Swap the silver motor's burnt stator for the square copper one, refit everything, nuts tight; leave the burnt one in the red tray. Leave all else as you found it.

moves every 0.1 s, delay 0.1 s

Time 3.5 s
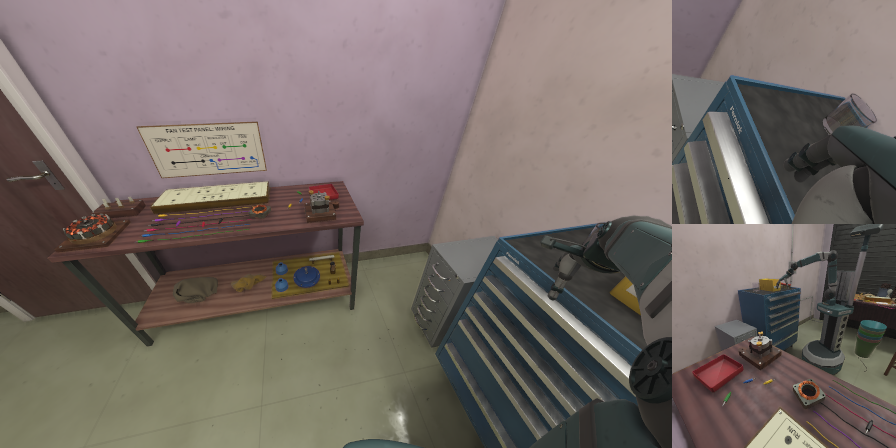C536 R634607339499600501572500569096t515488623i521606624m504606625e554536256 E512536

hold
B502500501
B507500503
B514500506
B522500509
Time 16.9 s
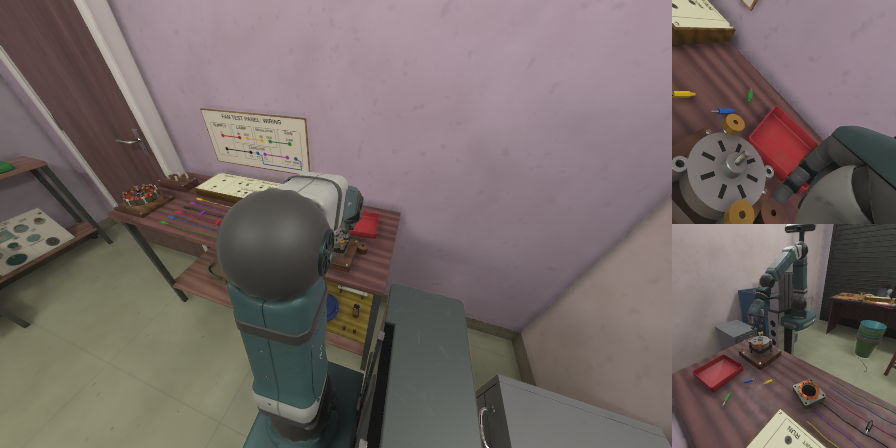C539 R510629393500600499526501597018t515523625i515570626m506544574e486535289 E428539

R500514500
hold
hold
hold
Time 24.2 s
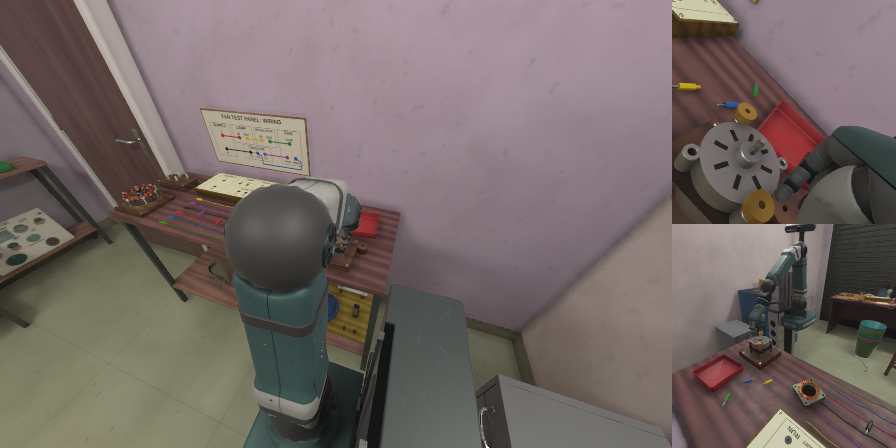C539 R508632391500600500525500597015t513527623i515570625m506544574e485534287 E428539

R482500501500496500500t502496501
R484501510499496500500i501495499
R491501517499497500500i501493499
R501500520500500500500
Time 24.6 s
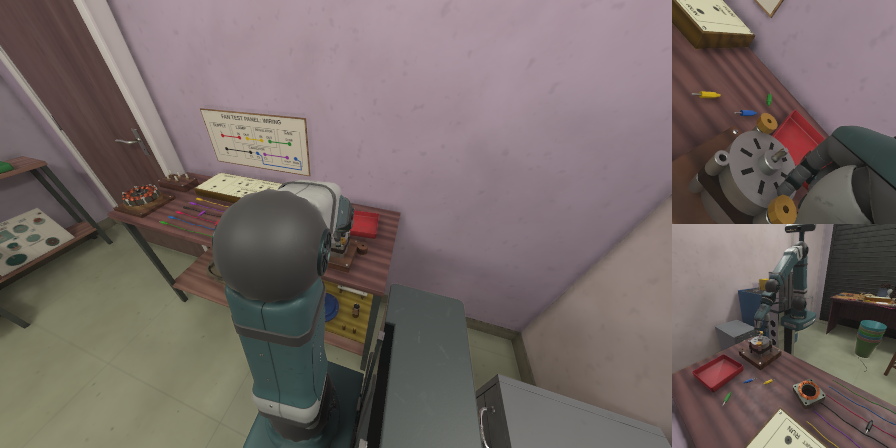C539 R503632393500600500520500598019t515524625i515571625m506544574e486535290 E428539

R509500517500502500500i500499500
R515499508500503500500
R519499500501504500500
R516500491501504500500t494510498
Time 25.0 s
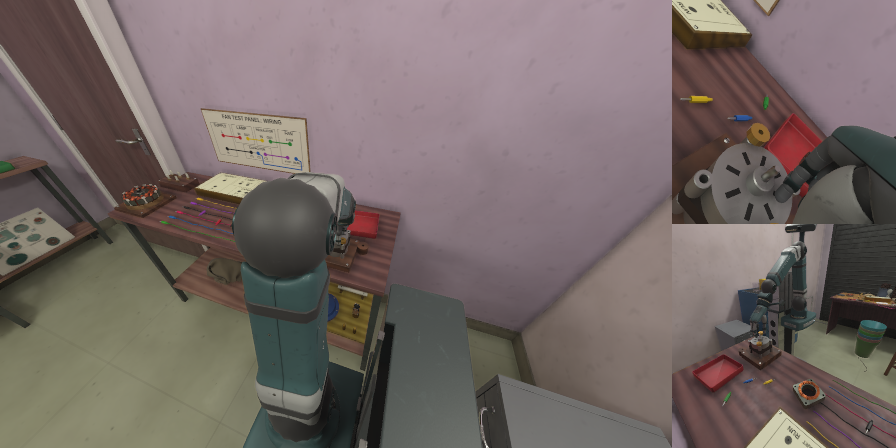C539 R507632397500600499523501597029t521513625i515570625m506544574e487535294 E428539

R509500484501503500500t493515498
R499500481500500500500t497512498
R490499483500498500500t500503500
R484500492500496500500t501498501
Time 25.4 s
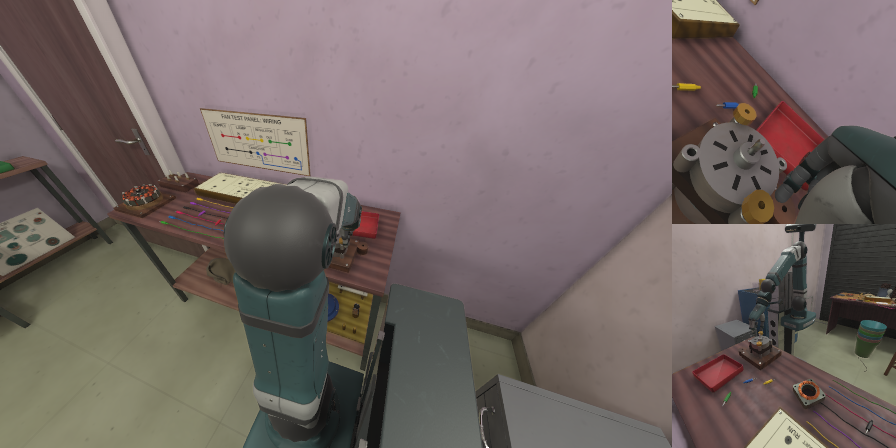C539 R508631391500600500525500597015t513527623i515570625m506544574e485534287 E428539

R482500501500495500500
R485501510499496500500
R491501516499497500500i501493499
R501500520500500500500
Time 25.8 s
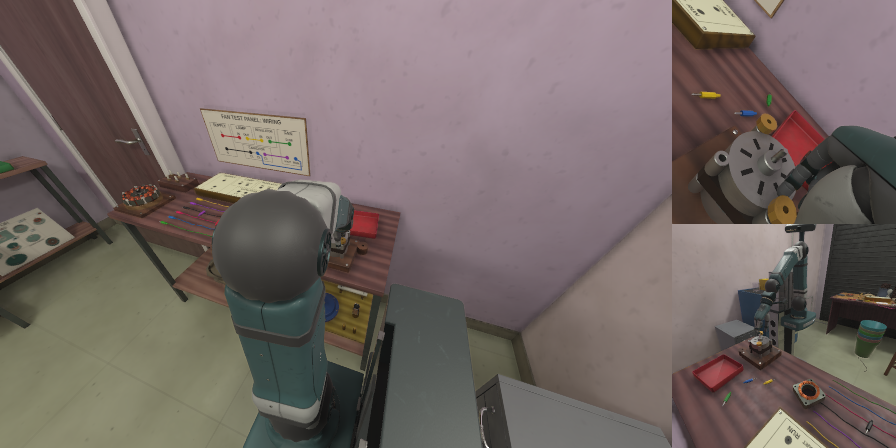C539 R503631393500600500520500598018t514524625i515571625m506544574e486535290 E428539

R510500517500502500500i500499500
R515499508500503500500
R518500500501504500500i500501500
R516500491501504500500t494510498
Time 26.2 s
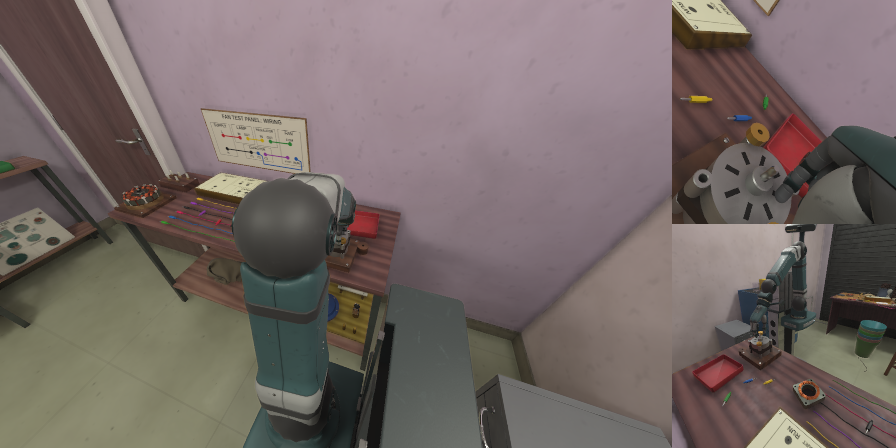C539 R507631397500600499523501597029t520513626i515570625m506544574e487535294 E428539

R509500485500503500500t494515498
R499500482500501500500t497512498
R490499483500498500500t500502500
R484500491500496500500t501498500
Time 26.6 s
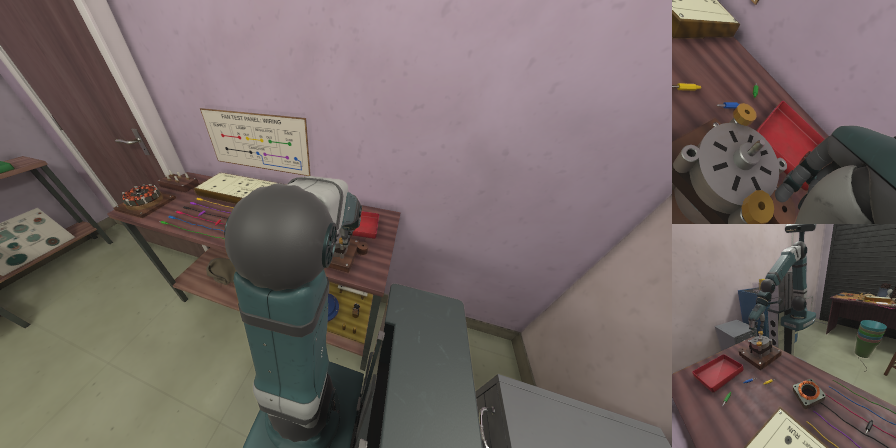C539 R508631391500600500526500597015t513527624i516570625m506544574e485534287 E428539

R483500501500495500500t502496501
R485501510500496500500i500494500
R491500517500497500500i501492500
R501500520500499500500i500496500
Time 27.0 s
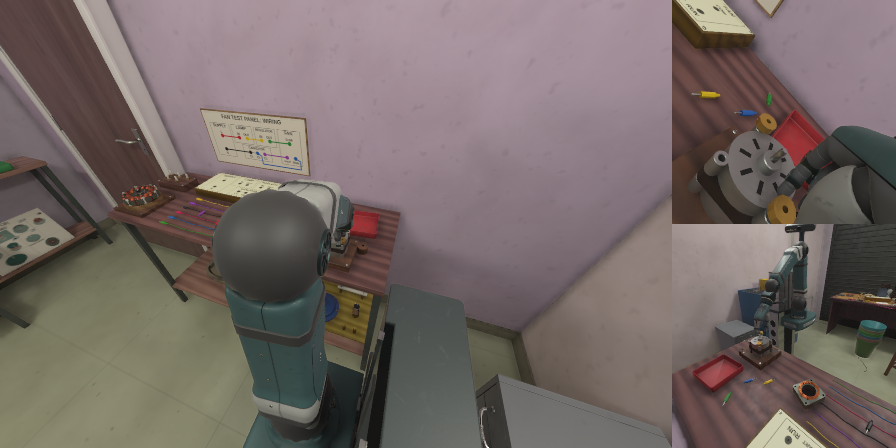C539 R503631393500600500520500598019t515523624i515571625m506544574e485535290 E428539

R509500517500502500500i500499500
R515500508500504500500i500501500
R519500500500504500500t497506499
R516500491500504500500t493510499
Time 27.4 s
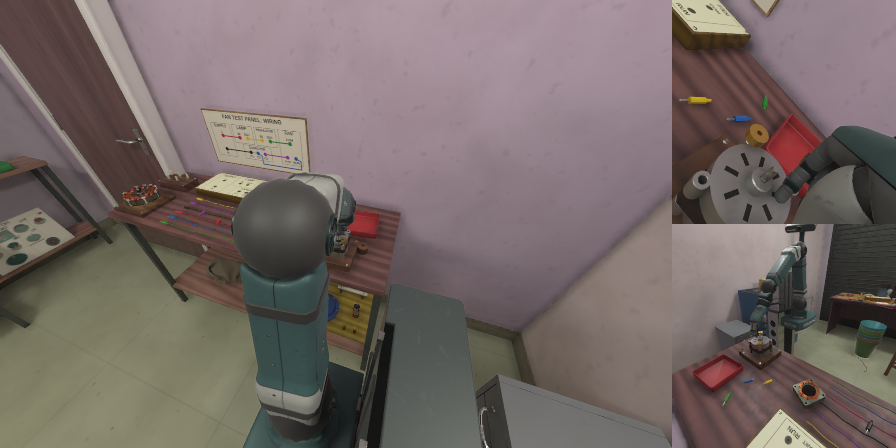C539 R507631398500600500523500597029t521513625i515570626m506544574e487535294 E428539

R509500484501503500500t493515498
R499500481t497512498
R490499483500498499500t500503500
R484500492500496500500t501498501
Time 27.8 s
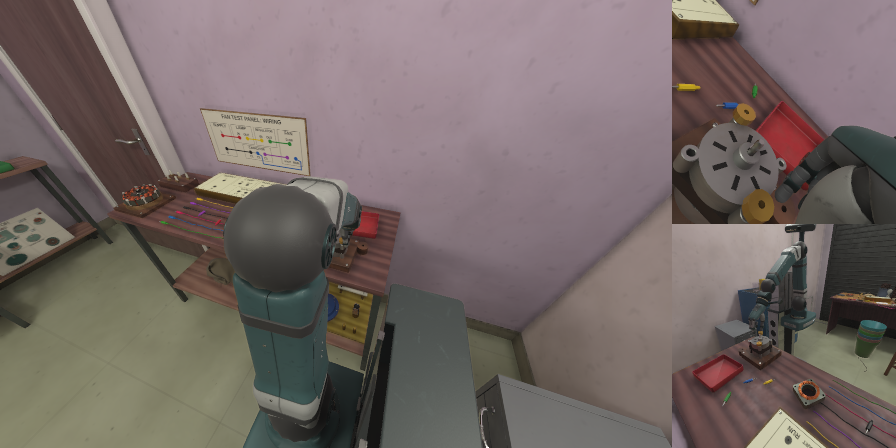C539 R509631391500600500526500597015t513527624i515570626m506544574e485534287 E428539

R482500501500495500500
R485501510499496500500
R492500515499497500500i501493499
R504500511500501500500t501499500
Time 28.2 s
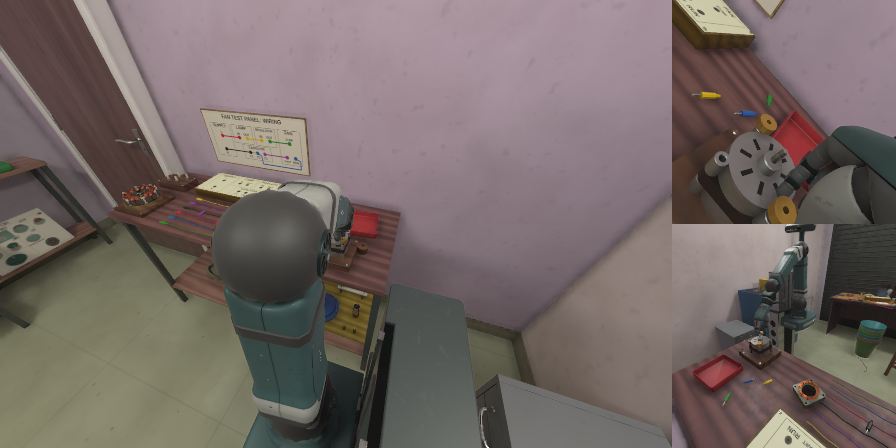C539 R503631393500600500520500598018t514524625i515572626m506544574e485535290 E428539

R512500502500503500500i500499500
R510499498500503500500
Ri499501500
hold
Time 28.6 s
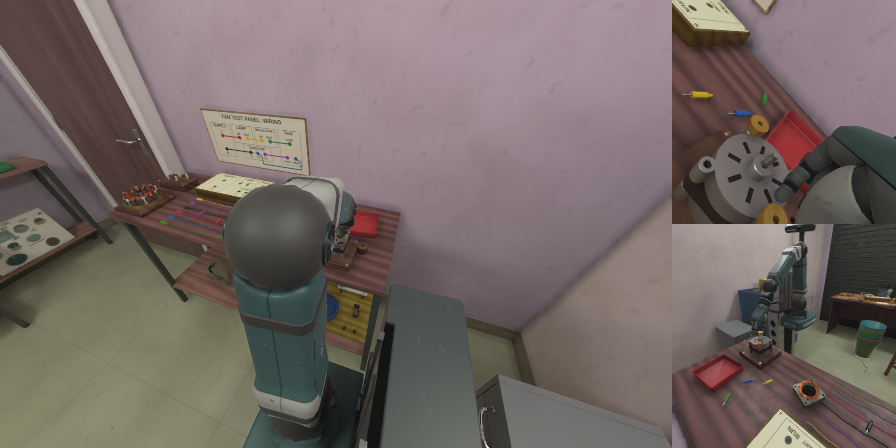C539 R506631394500600500523500597018t515523625i516570625m506544574e486535290 E428539

hold
Rt500506500i500495500
hold
Rt500503500i500495500
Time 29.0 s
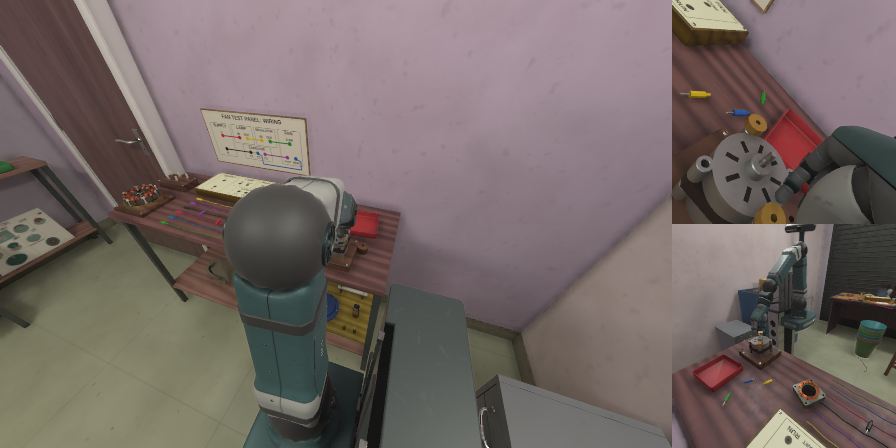C539 R506631394500600500523500597014t515526625i515566625m506544574e486535290 E428539

Rt500500499i500495500
Ri500495500
Ri501495500
Ri501494500
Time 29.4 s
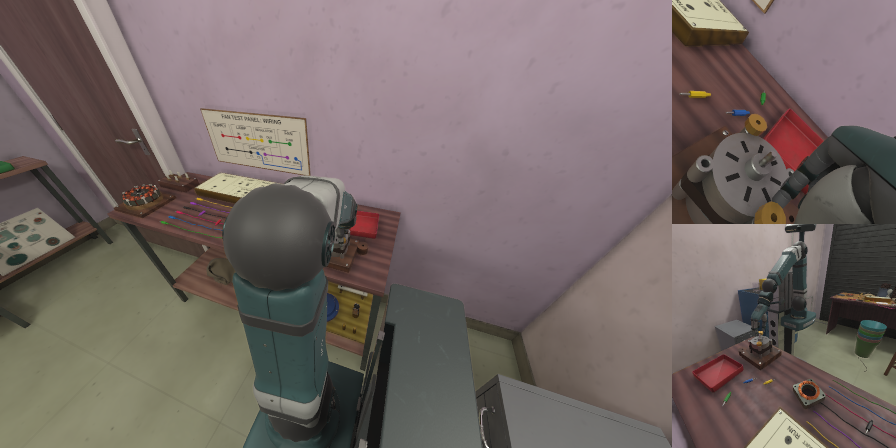C539 R506631394500600500523500597014t515524624i515562626m506544574e486535290 E428539

Rt500504500i500497499
Rt501509499i501494498m500500498
Rt501513497i501491496m500500497
R500496500m500500497
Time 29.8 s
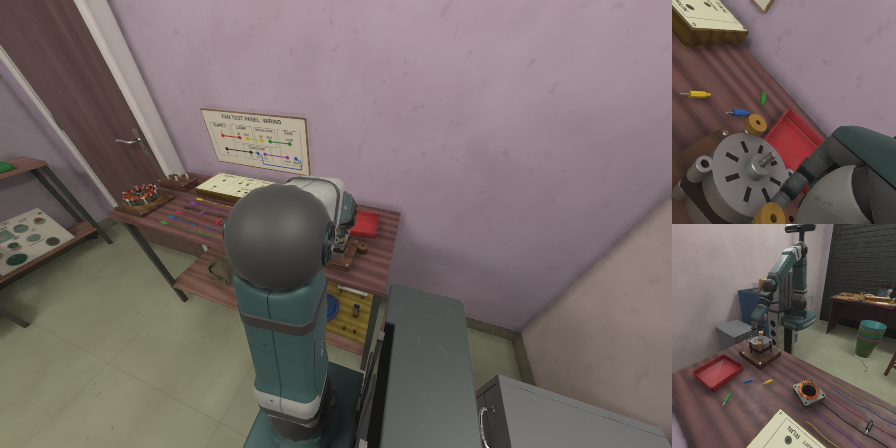C539 R506631394500600500523500597012t515526624i516561625m506544572e486535290 E428539

R500488500t501512497i502489497m500500497
R508482496500502500500i502489497m500500497
R520481490500505500500m500500497
R530490486500508500500
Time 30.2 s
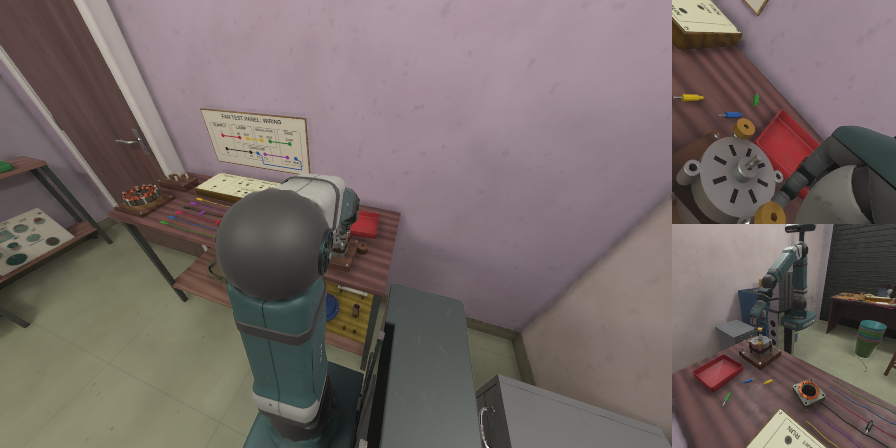C539 R512624391500600500528500596011t515526624i516561626m506544568e485534286 E428539

R536505483500510500500m500500497
R533523485500509500500
R524537489500506500500
R515544493500503499500m500500497
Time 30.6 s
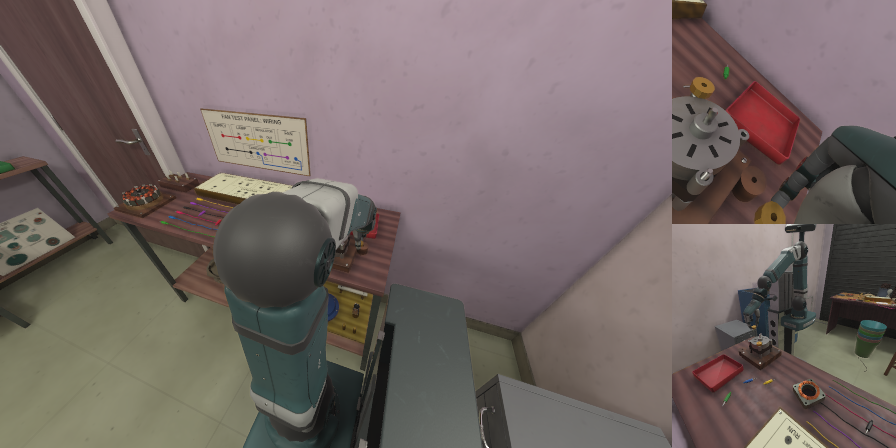C539 R522633386500600500538500592011t515526624i516561626m506544566e487535288 E428539

R508545496500502499500
R504541498500501500500
R502536499m500501498
R501528499
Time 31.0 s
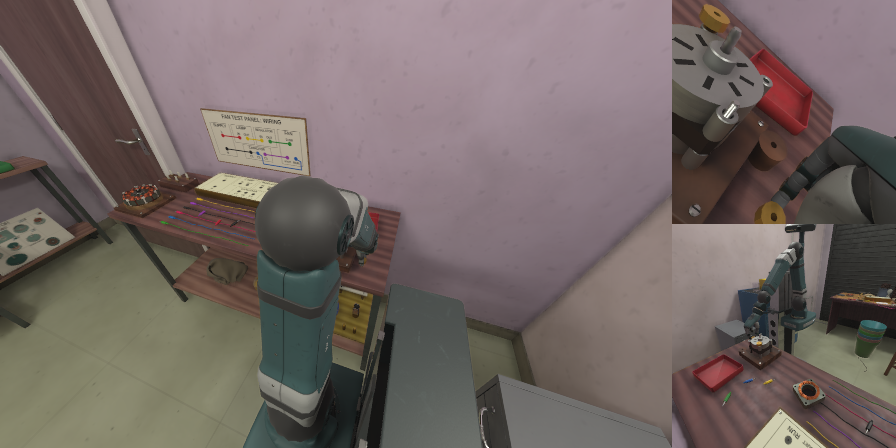C539 R524651385500600500540500592011t515526624i516561626m507544563e492537299 E428539

R501520500
R500512500
hold
hold
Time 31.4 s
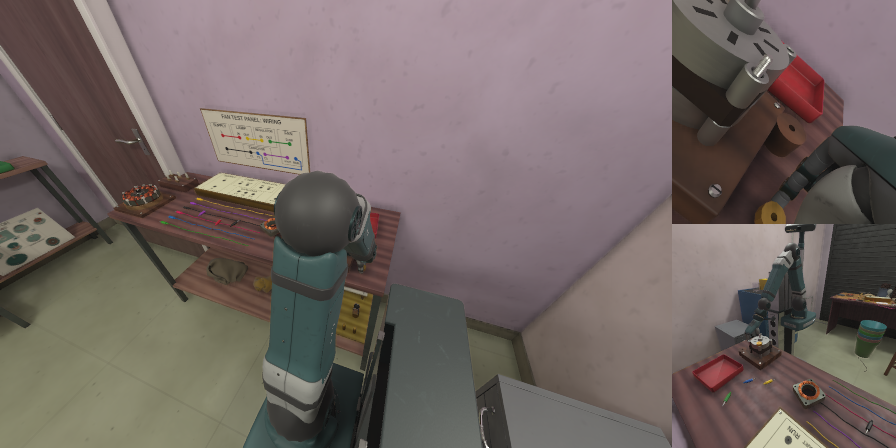C539 R525657385500600500540500592012t515526624i516561626m507545562e494538303 E428539

Rt501509498i501492497
Rt500503499i500497499
Rt500499500i500501500
Rt500497500i500503500
Rt500495500i500505500
